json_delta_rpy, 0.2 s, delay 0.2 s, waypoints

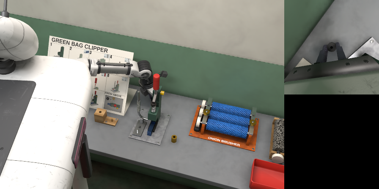R 767 -373 19, 19 -22 -96, -77 -64 0, 28. Base. Camera -555 -386 1291, 73 4 -69, 6 -100 1

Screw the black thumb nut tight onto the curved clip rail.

{"arm": {"position": {"x": 5.8, "y": -8.3, "z": 65.9}, "grip": 0.00}}
